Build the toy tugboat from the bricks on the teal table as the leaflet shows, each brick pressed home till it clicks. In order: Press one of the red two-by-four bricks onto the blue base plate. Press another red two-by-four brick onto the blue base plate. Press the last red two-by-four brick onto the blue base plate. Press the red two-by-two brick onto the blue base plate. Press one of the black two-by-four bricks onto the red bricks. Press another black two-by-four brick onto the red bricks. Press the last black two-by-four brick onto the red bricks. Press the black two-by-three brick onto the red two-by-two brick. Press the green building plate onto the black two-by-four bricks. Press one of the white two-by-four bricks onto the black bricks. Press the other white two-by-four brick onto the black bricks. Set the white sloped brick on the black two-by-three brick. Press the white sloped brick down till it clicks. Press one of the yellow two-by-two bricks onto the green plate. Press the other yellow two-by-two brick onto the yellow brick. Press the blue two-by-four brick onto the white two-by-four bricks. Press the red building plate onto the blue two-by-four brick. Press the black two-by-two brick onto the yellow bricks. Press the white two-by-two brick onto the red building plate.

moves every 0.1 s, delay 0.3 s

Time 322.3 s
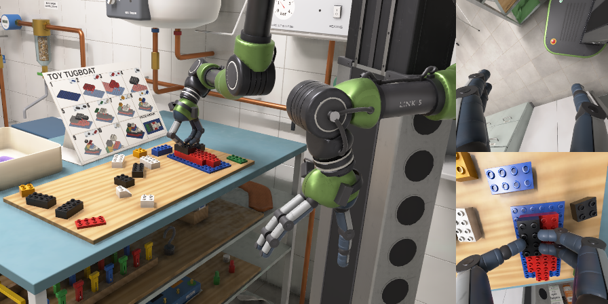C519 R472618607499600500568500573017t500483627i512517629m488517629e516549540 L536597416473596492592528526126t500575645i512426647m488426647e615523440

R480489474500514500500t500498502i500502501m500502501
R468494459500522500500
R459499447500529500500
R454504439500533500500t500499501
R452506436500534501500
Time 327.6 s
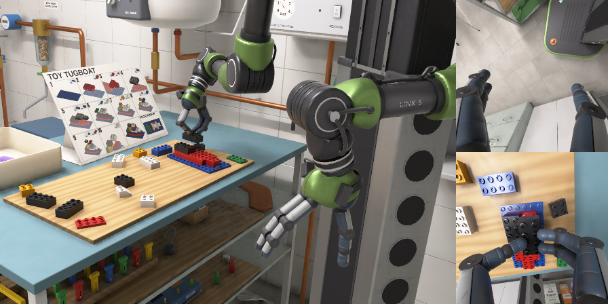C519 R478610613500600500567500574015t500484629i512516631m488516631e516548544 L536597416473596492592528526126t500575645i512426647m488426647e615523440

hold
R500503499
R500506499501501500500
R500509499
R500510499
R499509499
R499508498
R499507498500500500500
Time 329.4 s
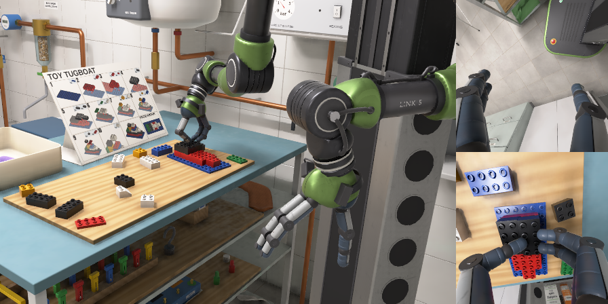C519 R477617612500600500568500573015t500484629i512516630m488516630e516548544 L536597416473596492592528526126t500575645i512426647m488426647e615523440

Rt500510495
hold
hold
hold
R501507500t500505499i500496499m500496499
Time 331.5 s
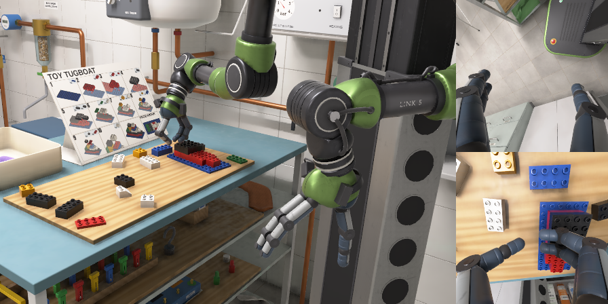C519 R459614592501600501558499581020t500481629i512518630m488518631e517549534 L536597416473596492592528526126t500575645i512426647m488426647e615523440

R447502433499489501500
R447502433499490501500
R447503433499491501500
R447502434499492501500
R447502433499493501500
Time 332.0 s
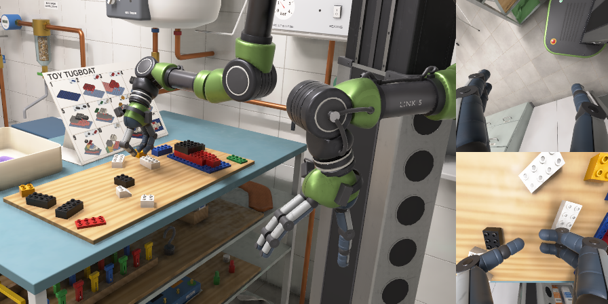C519 R437615566501600501545499589021t500480629i512518630m488518631e514549532 L536597416473596492592528526126t500575645i512426647m488426647e615523440

R447502433499494501500
R447502433499495501500
R447502434499496501500
R448502435
R453501441
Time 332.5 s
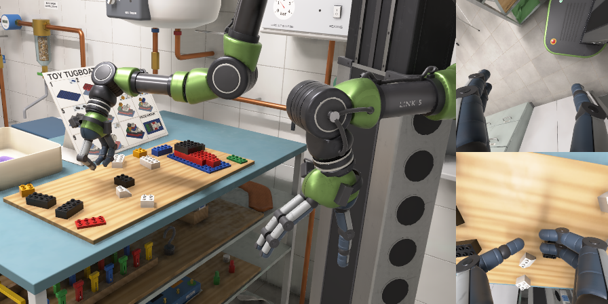C519 R415616540501600501536499593021t500480629i512518630m488518631e502548533 L536597416473596492592528526126t500575645i512426647m488426647e615523440

R459501448
R469500461
R479500474
R489499486
hold
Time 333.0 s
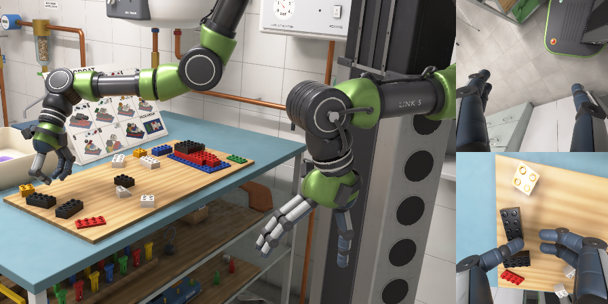C519 R395617518501600501534499594021t500480629i512518630m488518631e485542529 L536597416473596492592528526126t500575645i512426647m488426647e615523440

hold
hold
hold
hold
hold
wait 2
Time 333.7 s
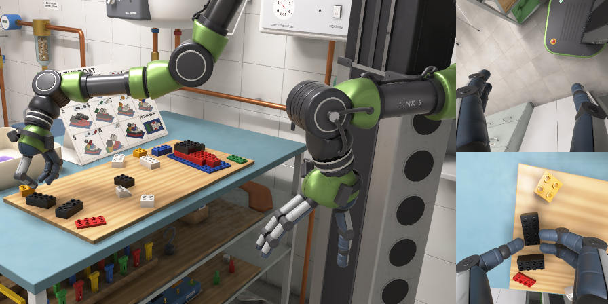C519 R392617514500600500534500594021t500480629i512518630m488518631e482541528 L536597416473596492592528526126t500575645i512426647m488426647e615523440

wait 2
R502505501
R502511501
R502516501
R501516500
R501514500500499501500
R501510500t500504500i500496500m500496500
R501506500i500495500m500495500
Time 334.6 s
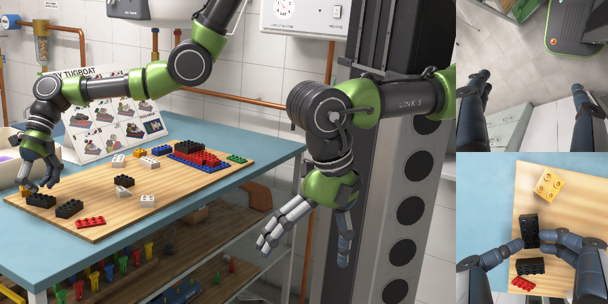C519 R393622514500600500534500594021t500480629i512518630m488518631e481541528 L536597416473596492592528526126t500575645i512426647m488426647e615523440

R501503500500500500500t500505500m500495500
Rt500505500i500495500m500495500
Rt500502499i500499499m500498499
Rt500505496i500496497m500496497
Rt500509494i500493496m500493496
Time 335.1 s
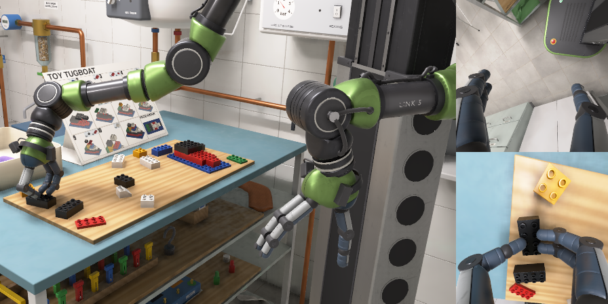C519 R393624514500600500533500594015t500483630i512515631m488515631e480540528 L536597416473596492592528526126t500575645i512426647m488426647e615523440

Rt500510494m500492496
hold
R501498500
R501492500
R504484503500497500500
R509475508500492500500t500508496m500493497
R520473518500481501500t500507497i500495498m500495498
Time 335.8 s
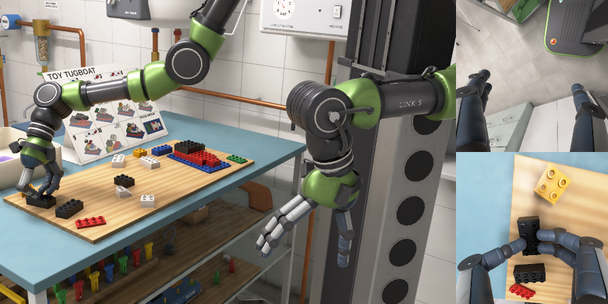C519 R393624514500600500533500594015t500483629i512515631m488515631e480540528 L536597416473596492592528526126t500575645i512426647m488426647e615523440

R534477531501467503500
R545484542502456507500t500508496i500494497m500494497
R553489549504450513500t500509495i500493496m500493496
R556492551508448518500i500492496m500492496
R558493551512448522500
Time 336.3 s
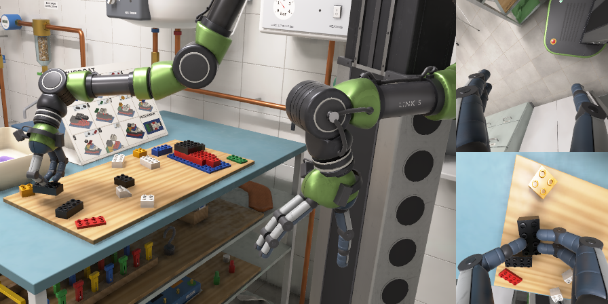C519 R400616521498600500510500600014t500483629i512515631m488515631e489544531 L536597416473596492592528526126t500575645i512426647m488426647e615523440

R560494551517448520500
R561494553522449516500
R562495554525450509500
R562496556528452502500
R561496556528454495500
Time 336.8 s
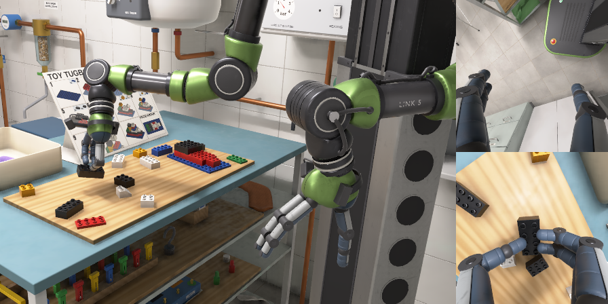C519 R422613541470595505444478580014t500483629i512515631m488515631e514550529 L536597416473596492592528526126t500575645i512426647m488426647e615523440

R561496557528456490500
R560495557525457484500
R560495557521458480500
R558495557515459476500
R557496556507460473500
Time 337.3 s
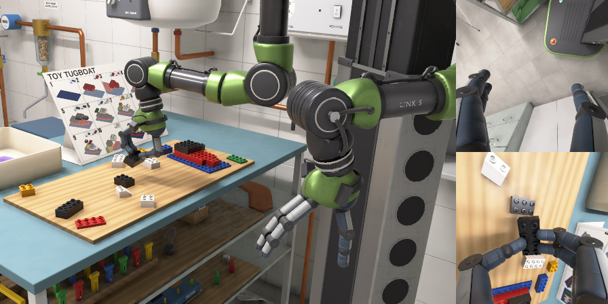C519 R447611563463592516410461518014t500483629i512515631m488515631e531549523 L536597416473596492592528526126t500575645i512426647m488426647e615523440

R555496556500461472500
R554497555495461474500
R552498552493463479500
R548499547493466485500
R539501537496472491500
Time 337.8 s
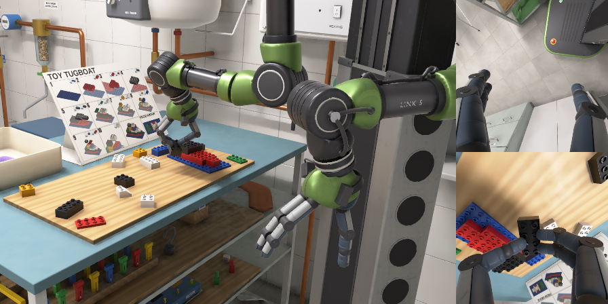C519 R471609585485598511409491461014t500483629i512515631m488515631e531549520 L536597416473596492592528526126t500575645i512426647m488426647e615523440

R527503525498480495500
R516504514
hold
Rt500507496i500495497m500495497
R501501501501499500500
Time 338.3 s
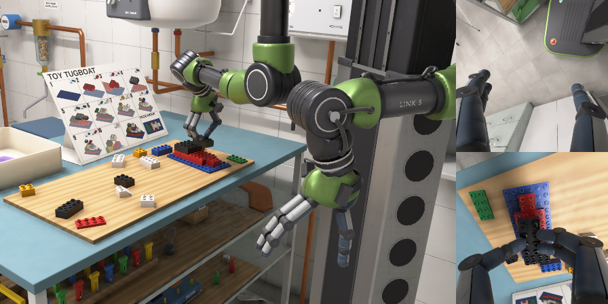C519 R488609600499600499431499428014t500483629i512515631m488515631e528549519 L536597416473596492592528526126t500575645i512426647m488426647e615523440

hold
hold
hold
hold
hold
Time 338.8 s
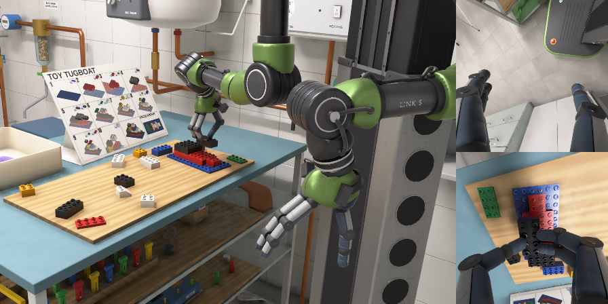C519 R489610601500600500433500426014t500483629i512515630m488515631e528549518 L536597416473596492592528526126t500575645i512426647m488426647e615523440

hold
hold
hold
R499500499
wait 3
R499503499500499499500
R499507498500499498500
R499510498
R499510499501499498500
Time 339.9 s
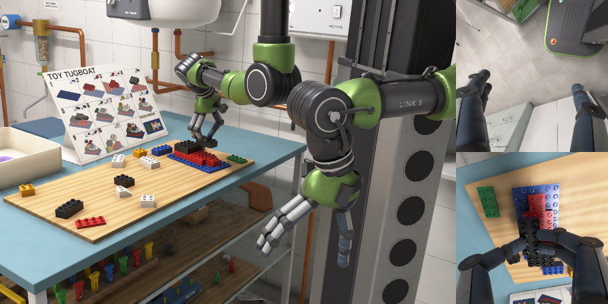C519 R489610601500600500433500426014t500483629i512515630m488515630e528549518 L536597416473596492592528526126t500575645i512426647m488426647e615523440

R499509500
R499508501
R500507500500500500500
R500507500
R500506500
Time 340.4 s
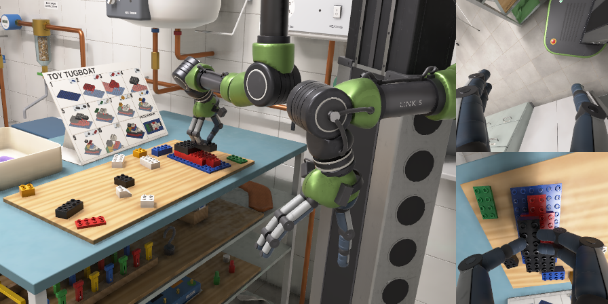C519 R488614600503600501434502425014t500483629i512515630m488515630e528549519 L536597416473596492592528526126t500575645i512426647m488426647e615523440

R500506500
R499504500
R499503501
R499505500
R500509500t500508496i500494497m500494498
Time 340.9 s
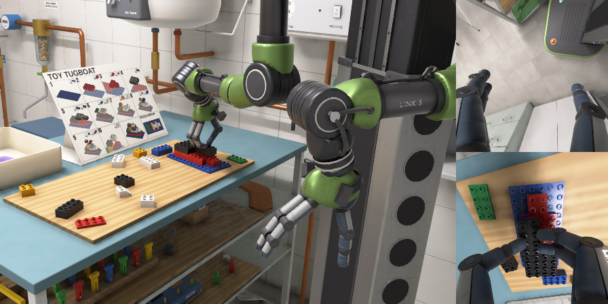C519 R488617600502600501434502425015t500483629i512515630m488515630e527549520 L536597416473596492592528526126t500575645i512426647m488426647e615523440

R500513499t500509495i500493497
R500515499i500492497m500493498
R500516499m500492497
hold
hold
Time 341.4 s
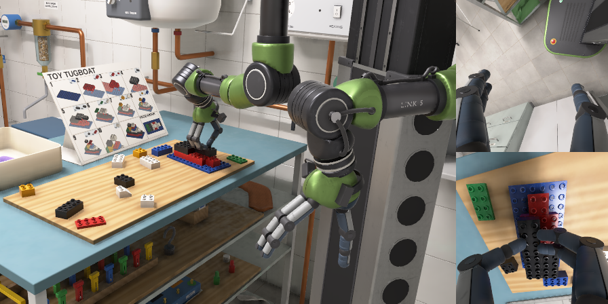C519 R488618601502600501434503425015t500483628i512515630m488515630e527549520 L536597416473596492592528526126t500575645i512426647m488426647e615523440

hold
R500508499t500507497i500494498m500494498
R500503499t500502500i500498500m500498500
R500501499t500499500i500501500m500501500
R500499500
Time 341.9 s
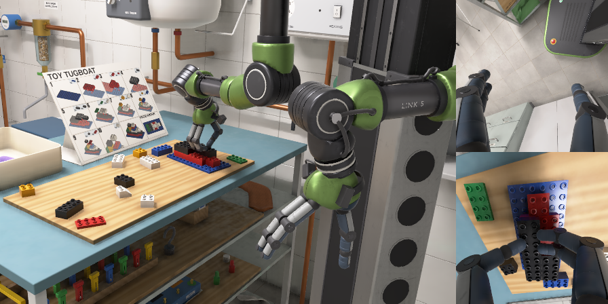C519 R488619601502600502434503425015t500483627i512515629m488515629e527549520 L536598416473596493592528526126t500575645i512426647m488426647e615523440

R500498500t500499500
R500496499
R499492498500499500500
R497489495500497500500t500500501i500502501m500502501
R489488485500491500500t500499502m500503501
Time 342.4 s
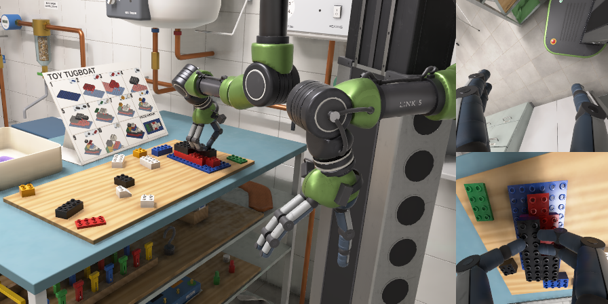C519 R488618601502600501434502425017t500482627i512516630m488516629e527549520 L536597416473596492592528526126t500575645i512426647m488426647e615523440

R480489472499484500500i500502501
R468493455499473500500t500499501
R459497442499465500500i500501500
R453500433499458500500i500501500
R450502429499455501500
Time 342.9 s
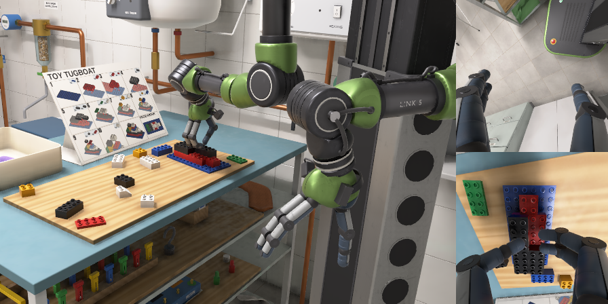C519 R482614593503600501446502416020t500481629i512518630m488518630e531549517 L536597416473596492592528526126t500575645i512426647m488426647e615523440

R449503428498453501500
R449503427498452501500
R449504427498453501500
R448504426498454501500
R448503427497455501500
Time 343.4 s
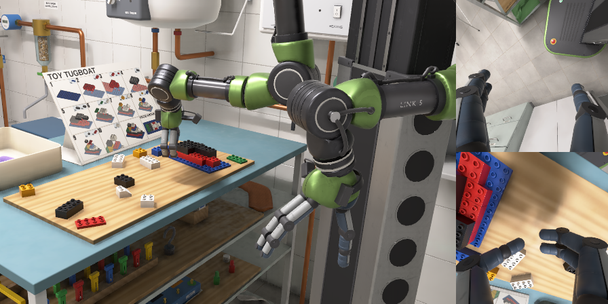C519 R461614566503600502505502400021t500481629i512519631m488518630e541547520 L536597416473596492592528526126t500575645i512426647m488426647e615523440

R448503426497457501500
R448503426498459501500
R448503426498461501500
R448503427498463501500
R449502429498466501500
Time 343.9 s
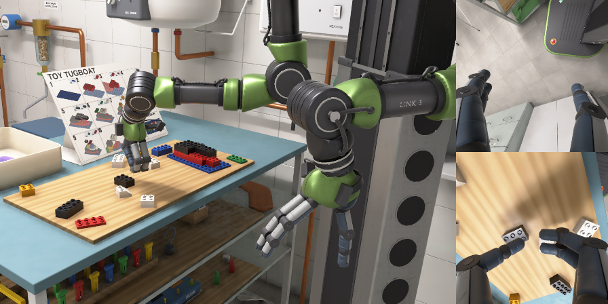C519 R439616538502600501562500422021t500481629i512519631m488518630e535549528 L536597416473596492592528526126t500575645i512426647m488426647e615523440

R453502435499471501500
R459501443499475501500
R469501457499482501500
R479500471499488501500
R488500484
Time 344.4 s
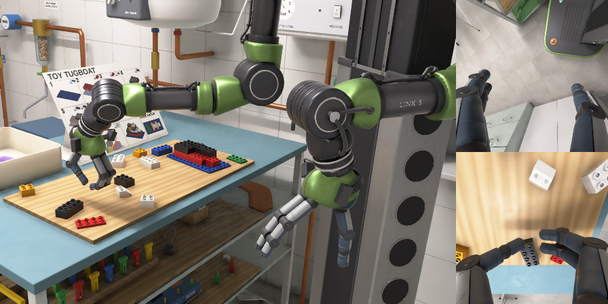C519 R419617511501600501590500457021t500481629i512519631m488518630e517550526 L536597416473596492592528526126t500575645i512426647m488426647e615523440

R495500493499497500500
hold
hold
R500499500
hold
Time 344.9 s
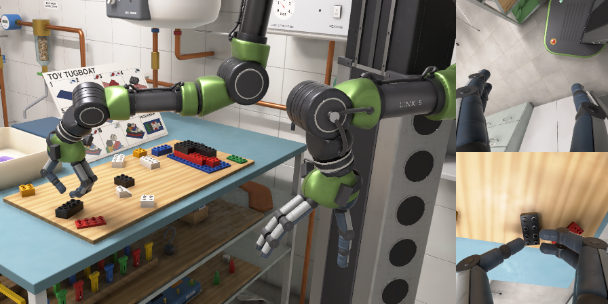C519 R413617504501600501594500467021t500481629i512519631m488518630e511549524 L536597416473596492592528526126t500575645i512426647m488426647e615523440

hold
R501505500
R501512500
R501516501
R501517501
R500514501
R501510500t500504500i500496500m500496500
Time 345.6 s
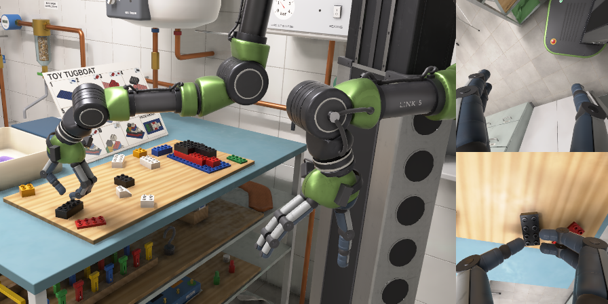C519 R413619504501600500595500467021t500481629i512519631m488518630e510549524 L536597416473596492592528526126t500575645i512426647m488426647e615523440

R500506500i500495500
R501504500t500505500i500495500m500495500
Rt500505500i500495500m500495500
Rt500502499i500498499m500499499
Rt500505496i500495497m500496497
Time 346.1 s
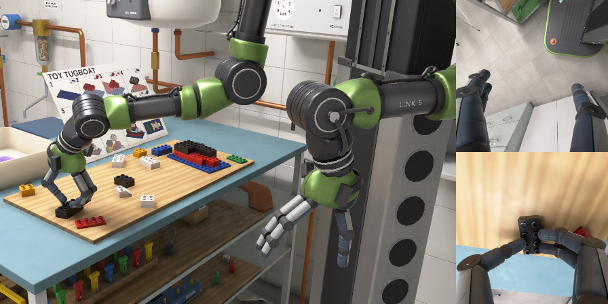C519 R413624504501600500595500467015t500484629i512516631m488516630e510549523 L536597416473596492592528526126t500575645i512426647m488426647e615523440

Rt500509494i500493496m500493496
Ri500492496m500493496
hold
R501498500
R501492500
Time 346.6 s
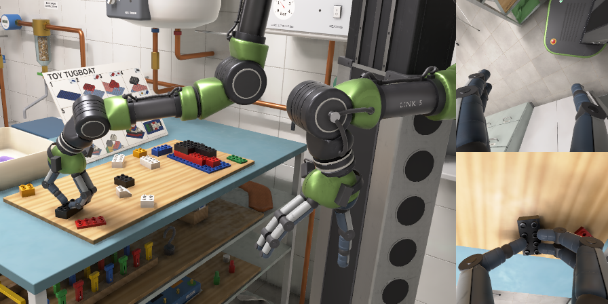C519 R413624504500600500594500467015t500484629i512516631m488516630e510549523 L536597416473596492592528526126t500575645i512426647m488426647e615523440

R504484504500501500500
R508475511500504500500
R518474525500511500500
R529478542500519500500
R541485556500527500500
R547489565500532500500
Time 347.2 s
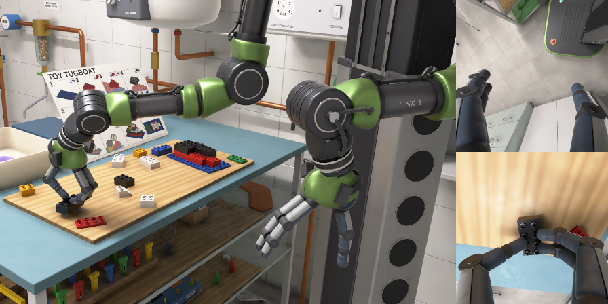C519 R415619506500600500594500465015t500484629i512515631m488516630e513549525 L536597416473596492592528526126t500575645i512426647m488426647e615523440

R550492569500536500500
R551493571501538500500
R552494571501541500500
R552494571501543499500
R551494571501545499500
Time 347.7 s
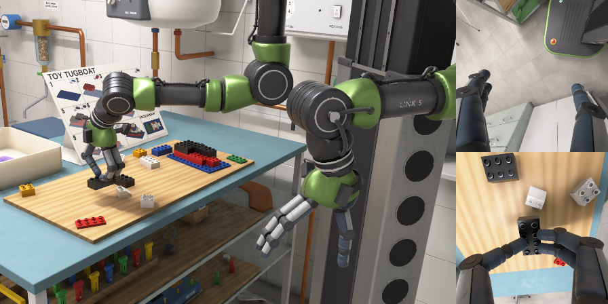C519 R432614529500600499573499431015t500484629i512515631m488516630e532549528 L536597416473596492592528526126t500575645i512426647m488426647e615523440

R551494571501547499500
R552495571501549499500
R552495571501550499500
R551495571501551499500
R550494571502550499500
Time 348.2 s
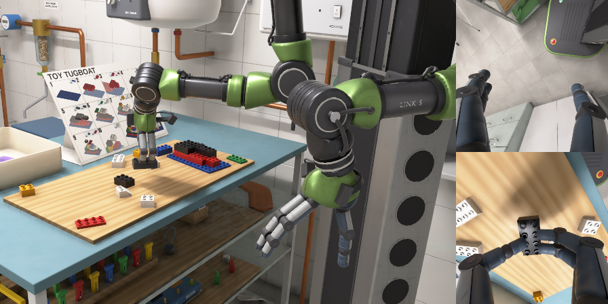C519 R454611557500600499520499402015t500484629i512515631m488516630e542548522 L536597416473596492592528526126t500575645i512426647m488426647e615523440

R547495567502547499500
R543497560501541499500
R534500547501532499500
R523504532501521499500
R513505518501512499500
